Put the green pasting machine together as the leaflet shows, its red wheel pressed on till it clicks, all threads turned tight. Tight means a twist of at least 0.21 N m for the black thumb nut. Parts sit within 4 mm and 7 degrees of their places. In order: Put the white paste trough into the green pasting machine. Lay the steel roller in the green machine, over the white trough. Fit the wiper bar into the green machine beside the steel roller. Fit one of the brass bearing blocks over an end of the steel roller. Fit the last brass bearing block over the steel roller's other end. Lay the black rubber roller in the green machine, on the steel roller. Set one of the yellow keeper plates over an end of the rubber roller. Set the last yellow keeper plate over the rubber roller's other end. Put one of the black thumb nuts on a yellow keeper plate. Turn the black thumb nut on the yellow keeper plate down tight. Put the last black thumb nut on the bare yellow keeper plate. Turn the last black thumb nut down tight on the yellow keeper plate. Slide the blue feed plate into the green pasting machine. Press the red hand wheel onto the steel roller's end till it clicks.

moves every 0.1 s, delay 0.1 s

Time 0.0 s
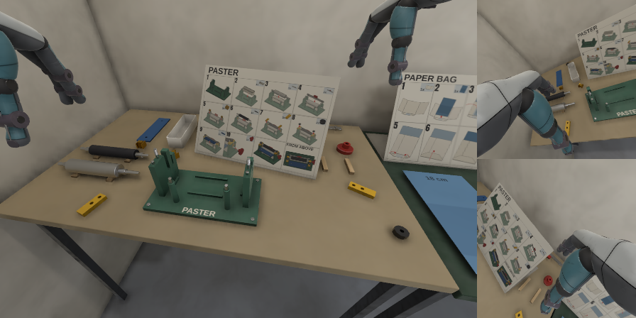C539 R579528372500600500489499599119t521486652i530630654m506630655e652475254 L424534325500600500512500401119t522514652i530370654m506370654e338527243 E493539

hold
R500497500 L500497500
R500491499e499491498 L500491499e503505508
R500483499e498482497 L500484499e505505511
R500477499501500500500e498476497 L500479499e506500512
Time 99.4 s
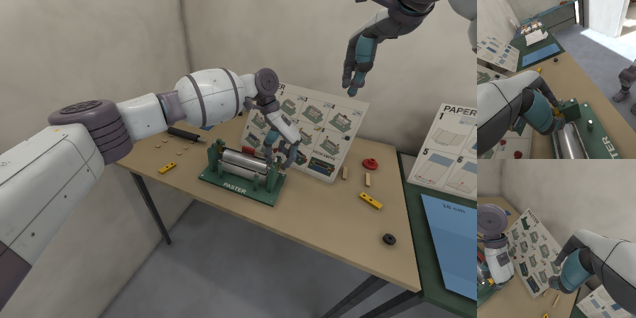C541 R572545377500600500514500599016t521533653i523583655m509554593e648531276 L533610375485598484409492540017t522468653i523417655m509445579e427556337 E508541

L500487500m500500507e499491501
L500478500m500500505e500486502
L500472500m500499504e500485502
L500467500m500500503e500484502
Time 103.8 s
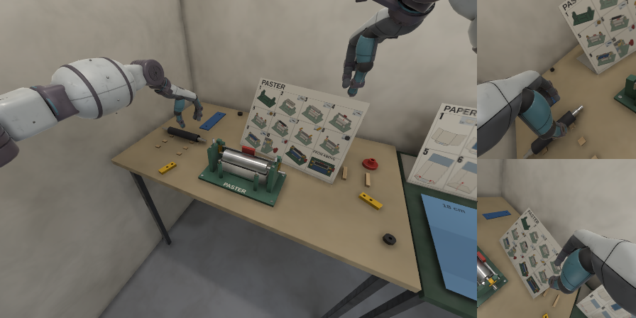C541 R572545377500600500514500599016t521533653i523583655m509554593e648531276 L444608442502600501441501419058t522482653i533403655m509403654e381548319 E508541

L471518523503486499500
L485519513503492500500
L496513505
L500506501
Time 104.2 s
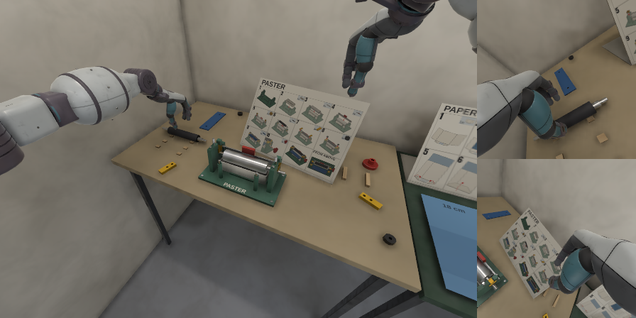C541 R572545377500600500514500599016t521533653i523583655m509554593e648531276 L433615450503600504456505410058t522482653i533403655m509403654e382550319 E508541

hold
hold
hold
hold
hold
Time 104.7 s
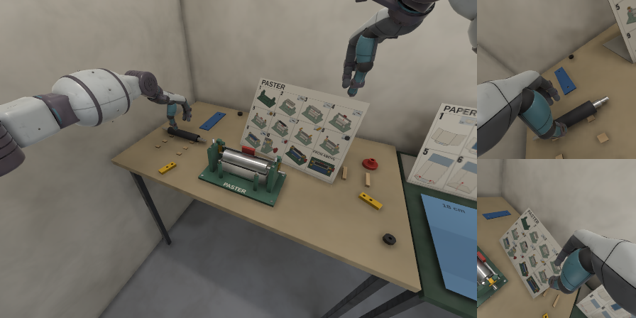C541 R572545377500600500514500599016t521533653i523583655m509554593e648531276 L433615450502600505456506410058t522482653i533403655m509403654e382551319 E508541

L500511498
L500522495499499500500
L500528496e501509499
L501524499e502507499
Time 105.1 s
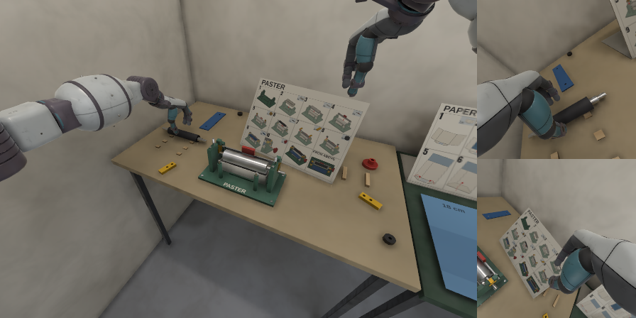C541 R572545377500600500514500599016t521533653i523583655m509554593e648531276 L433621449502600504457505410058t522482653i533403655m509403654e381553319 E508541

L501519500
L500513500
L499506500
hold
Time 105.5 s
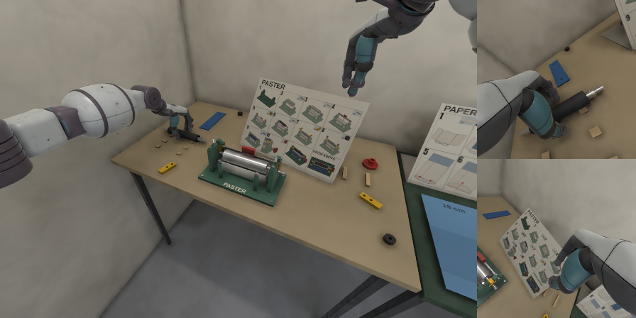C541 R572545377500600500514500599016t521533653i523583655m509554593e648531276 L433629449502600504457505410058t522482653i533403655m509403654e383556319 E508541

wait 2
Lt500498500i500502500m500502500
Lt500495500i500505500m500505500
hold
Lt500495500i500505500m500505500
